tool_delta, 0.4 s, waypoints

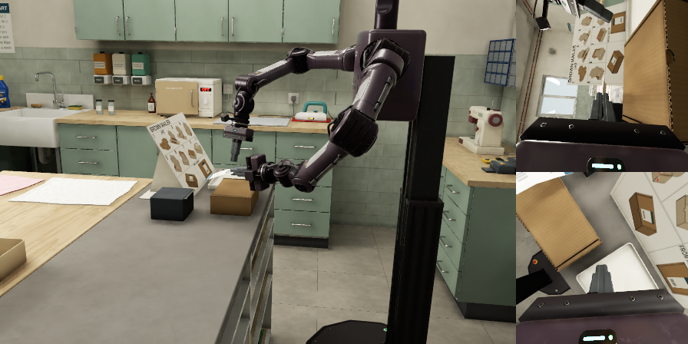R -85 386 1660, -16 97 -19, -81 -2 58, 0. L -70 378 1435, -79 14 60, 16 99 -3, 0. Base. Camera 517, 0 26 97, 100 -2 0

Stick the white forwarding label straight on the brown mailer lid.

R541476512501492483500 L570532500503501501499 B500500500
